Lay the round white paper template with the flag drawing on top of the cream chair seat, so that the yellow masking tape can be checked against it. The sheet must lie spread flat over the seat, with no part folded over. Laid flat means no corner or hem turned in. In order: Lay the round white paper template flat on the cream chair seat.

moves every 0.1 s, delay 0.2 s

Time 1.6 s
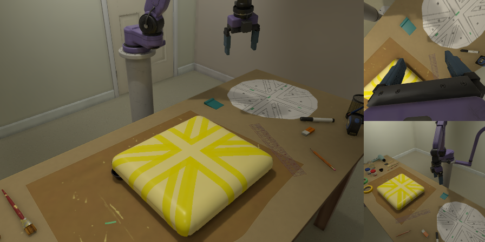C534 R560581495508599513597489522094e500493508

hold
R502502504500497499500
R505505510500492498500
R510509519500485496500
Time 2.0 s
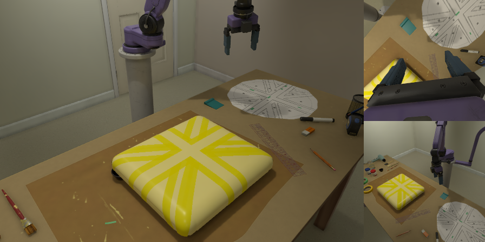C534 R560582496508599513597489523094e500493508

R514513527500477494500
R517516533499472493500
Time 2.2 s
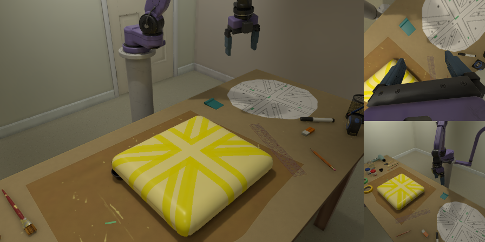C534 R563584500510599514593486533094e502493509

R519519538499469492500
R519521540499467491500
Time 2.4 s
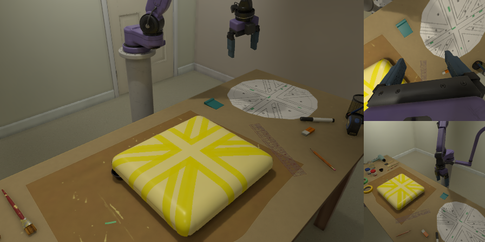C534 R566587507512598516583482552094e505494511

R518523540499467490500
R518524541498468489500
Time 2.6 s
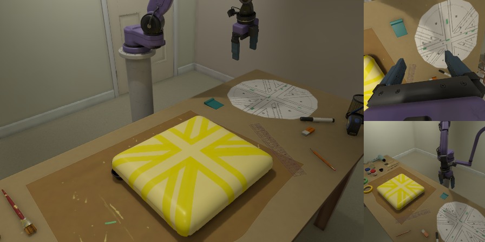C534 R570592516514597518566477571094e509496513

R518525542498468489500
R517526542497467489500
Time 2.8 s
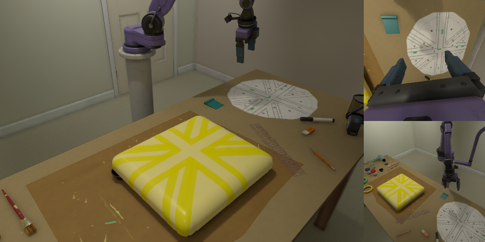C534 R574597525517596521545474585094e514498516

R516528541497468489500
R515529541496468488500
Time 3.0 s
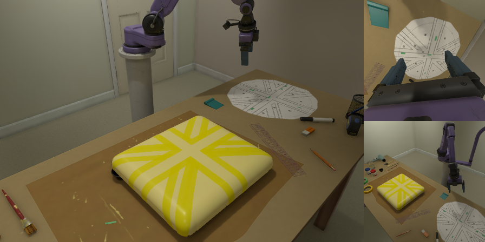C534 R578603534519595523520473594094e519501520

R514530541496468488500
R514531541496469487500
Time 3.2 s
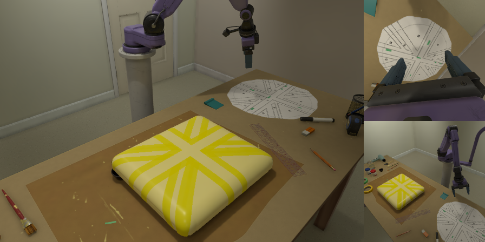C534 R581610543521594525494475597094e525505524

R514533541495469487500
R512533536495470487500
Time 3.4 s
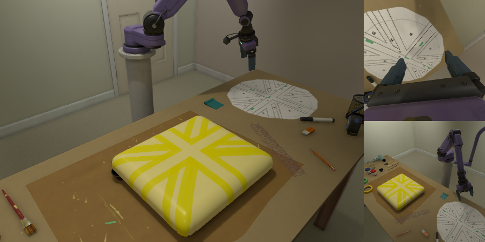C534 R584617553524593528469480593094e529511528

R509530530496472488500
R506529521497480491500
